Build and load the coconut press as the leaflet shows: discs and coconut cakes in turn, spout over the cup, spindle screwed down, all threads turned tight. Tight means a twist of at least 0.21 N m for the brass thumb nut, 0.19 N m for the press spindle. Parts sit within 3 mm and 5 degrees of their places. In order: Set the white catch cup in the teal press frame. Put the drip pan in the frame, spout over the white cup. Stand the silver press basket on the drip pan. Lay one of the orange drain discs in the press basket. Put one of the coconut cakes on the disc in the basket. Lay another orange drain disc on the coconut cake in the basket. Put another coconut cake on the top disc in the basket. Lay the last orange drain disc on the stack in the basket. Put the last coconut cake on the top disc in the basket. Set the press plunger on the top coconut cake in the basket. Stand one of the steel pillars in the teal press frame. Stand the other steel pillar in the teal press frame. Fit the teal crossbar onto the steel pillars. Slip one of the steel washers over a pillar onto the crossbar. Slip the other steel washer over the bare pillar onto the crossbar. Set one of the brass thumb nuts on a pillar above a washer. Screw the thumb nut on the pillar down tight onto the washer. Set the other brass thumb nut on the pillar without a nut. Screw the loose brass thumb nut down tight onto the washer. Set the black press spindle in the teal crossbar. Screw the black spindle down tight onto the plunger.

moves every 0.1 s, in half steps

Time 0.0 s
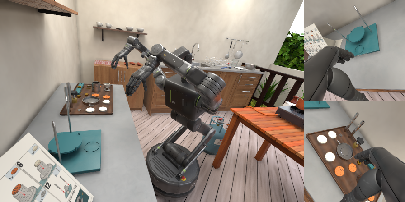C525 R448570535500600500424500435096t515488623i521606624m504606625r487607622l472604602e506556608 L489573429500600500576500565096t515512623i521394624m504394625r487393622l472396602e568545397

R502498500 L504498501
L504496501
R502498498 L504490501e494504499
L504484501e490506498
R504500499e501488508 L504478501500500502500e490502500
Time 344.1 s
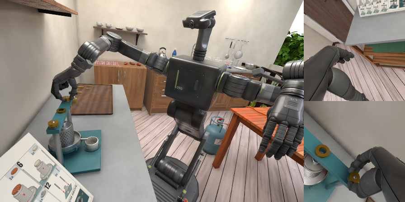C525 R415578397499600500412499453018t512529624i523559624m508566625r490543556l478542551e442522489 L591561335500600500560500580096t515512623i521394624m504394625r487393622l472396602e676545372

R495498507501516498500t511532487i498490496m497481491
R493498506501526498500
R493498506500522500500
R495498507t513532486i498492496
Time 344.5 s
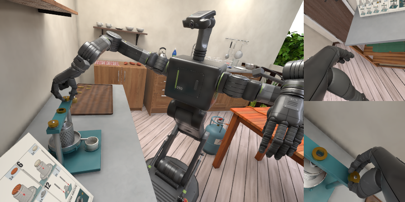C525 R415578397499600500407499463018t510529624i523558624m505567626r490543556l478542551e442521486 L591561335500600500560500580096t515512623i521394624m504394625r487393622l472396602e676545372

hold
hold
Rt508517495i499496499m500489496
R494498508501504498500t499500500i500499500m500499500
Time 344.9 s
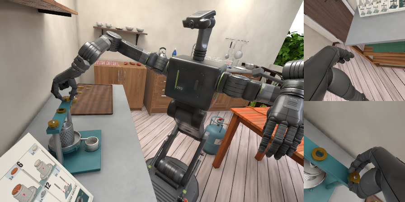C525 R415578397499600499407499463019t510529624i524559624m505567626r490543556l478542551e442521486 L591561335500600500560500580096t515512623i521394624m504394625r487393622l472396602e676545372

Rt500499500i500501500m500501500
Rt500499500i500501500m500501500
R498500506t500499500i499501500m500502500
Rt500499500i499502500m500503500
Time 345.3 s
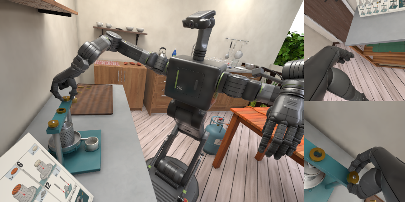C525 R414577397500600499406499465025t510525624i524562625m505569626r490543556l478542551e442521486 L591561335500600500560500580096t515512623i521394624m504394625r487393622l472396602e676545372

Rt502493500i500510500m500507500r500500503l500498502
Rt504493500i500512500m501505499r500499504l501498503
Rt504496500i500511500m501502499r500497504l501498506
Ri500504501m501499500r500498505
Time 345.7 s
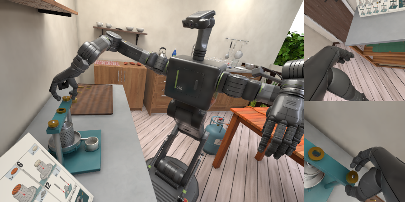C525 R414578398500600500406500465040t514519624i524574625m506574625r490540560l479539556e442521486 L591561336500600500560500580096t515512623i521394624m504394625r487393622l472396602e676545372

Rt501501500i500500501r500500504
Rr500500504l500500502
Rr500500502l500500502
Rr500500502
hold
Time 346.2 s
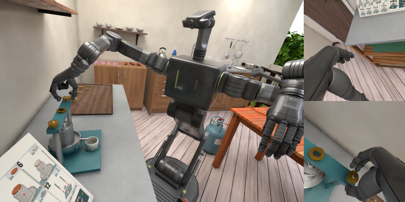C525 R414578398500600500406500465038t514520624i524573626m506573626r490540565l479539559e442521486 L591561336500600500560500580096t515512623i521394624m504394625r487393622l472396602e676545372

R500490500t501495501i500506500m500506500
R500474500t501489501i500511500m500511500e506486502
R498462506t500485500i500515500m500515500e506484507
R495456513500498500500e505486515
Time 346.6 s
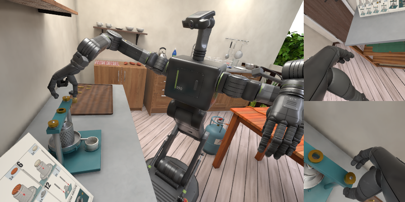C525 R414573398500600500406500465058t515510625i524584626m506584626r490540566l479539559e443519487 L591561336500600500560500580096t515512623i521394624m504394625r487393622l472396602e676545372

R486462533
R475480559500498500500
R465498583500496500500
R458512595500494500500
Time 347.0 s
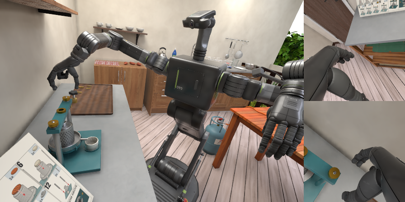C525 R410569409500600500407500463070t515505624i524589626m507589626r490540566l479539559e443521498 L591561336500600500560500580096t515512623i521394624m504394625r487393622l472396602e676545373

R456520599500494500500
R459526598503494499500
R459528598503494499500
R457530597502494501500
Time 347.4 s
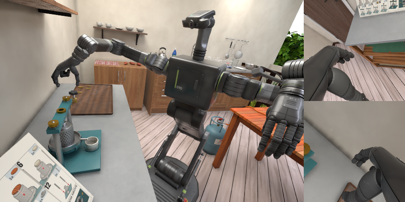C525 R401574430500600500409500459070t515504624i524589626m507589626r490540566l479539559e444532516 L591561336500600500560500580096t515512623i521394624m504394625r487393622l472396602e676545373

R458532595502494501500
R460534596502494501500
R460536596500494500500
R459538593500494500500
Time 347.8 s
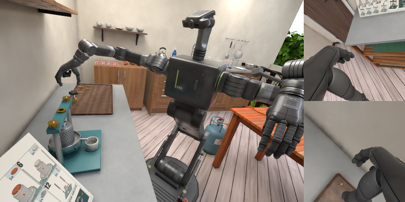C525 R392581450500600501411500455070t515504624i524589626m507589626r490540566l479539559e450545530 L591561336500600500560500580096t515512623i521394624m504394625r487393622l472396602e676545373

R460538591502492501500
R460540591502494501500
R460540591502494501500e528540531
R460542591502494501500e524538525
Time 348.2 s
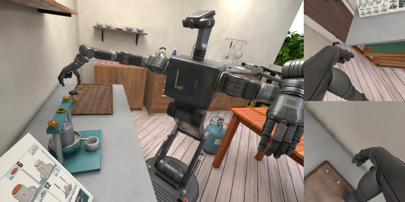C525 R383590470500600501413500450070t515504624i524589626m507589626r490540566l479539559e456553539 L591561336500600500560500580096t515512623i521394624m504394625r487393622l472396602e676545373

R462544586500494500500
R465546583502496501500
R472544566502496501500
R482540542
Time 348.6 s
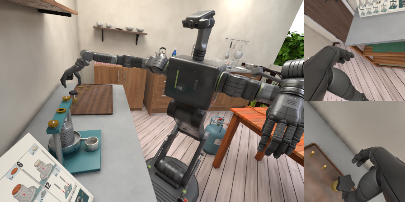C525 R376599488500600502415501447070t515504624i524589626m507589626r490540566l479539559e460558543 L591561336500600500560500580096t515512623i521394624m504394625r487393622l472396602e676545372

R490532520
R496522505
R498512499
R501504498
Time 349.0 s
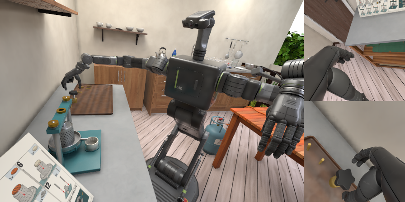C525 R374605491500600502415501447070t515504624i524589626m507589626r490540566l479539559e461558543 L591561336500600500560500580096t515512623i521394624m504394625r487393622l472396602e676545372

hold
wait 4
R500498496
hold
R500498496
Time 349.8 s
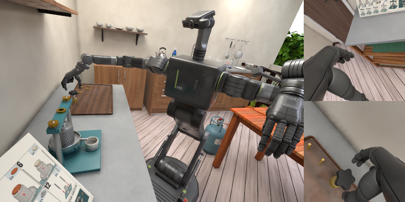C525 R374605490499600502415501447070t515504624i524589626m507589626r490540566l479539559e461558543 L591561336500600500560500580096t515512623i521394624m504394625r487393622l472396602e676545372

hold
hold
R500510496
R500524496
R499532497
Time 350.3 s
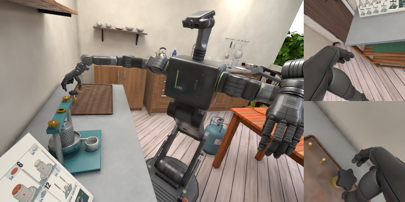C525 R374607490499600502415501447070t515504624i524589626m507589626r490540566l479539559e461558543 L591561336500600500560500580096t515512623i521394624m504394625r487393622l472396602e676545372

R499532497
R501522498499500497500
R501514498
R501504498500500500500
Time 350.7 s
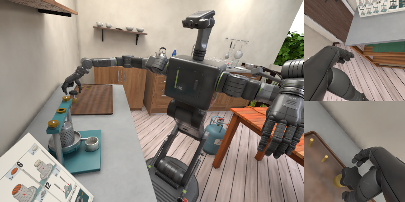C525 R374613490501600502415501447070t515504624i524589626m507589626r490540566l479539559e460558542 L591561336500600500560500580096t515512623i521394624m504394625r487393622l472396602e676545372

hold
R501498498
hold
Rt500503500i500498500m500497500
Rt500506500i500496500m500495500
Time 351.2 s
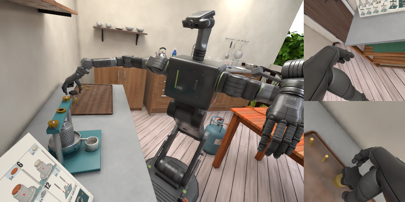C525 R374613490500600502415501447069t515505624i524589626m506589626r490540566l479539559e460558543 L591561336500600500560500580096t515512623i521394624m504394625r487393622l472396602e676545372

hold
Rt500505500i500496500m500495500
Rt500504500i500496500m500495500
Rt500504500i500496500m500495500
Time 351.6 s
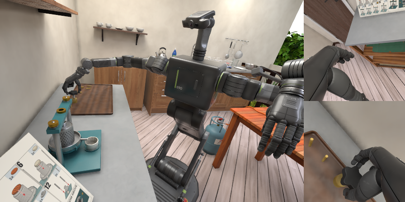C525 R374613490500600502415501447055t515512624i524583626m506581626r490540566l479539559e460558543 L591561336500600500560500580096t515512623i521394624m504394625r487393622l472396602e676545372

Rt500504500i500496500m500494500
Rt500504500i500495500m500494500
Rt500504500i500495500m500494500
Rt500499500i500495500m500500499
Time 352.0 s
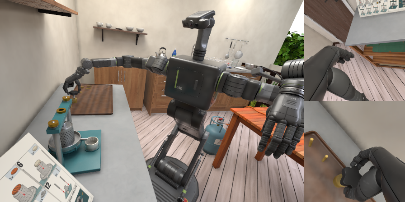C525 R374613490500600502415501447048t515514625i524578626m506576626r490540566l479539559e460558543 L591561336500600500560500580096t515512623i521394624m504394625r487393622l472396602e676545372

Ri500494500
Rt500504500i500498500m500497499
Rt501515498i499496499m500492499r500500498l500500499
Rt502524496i499493498m500489498r500500497l501500497
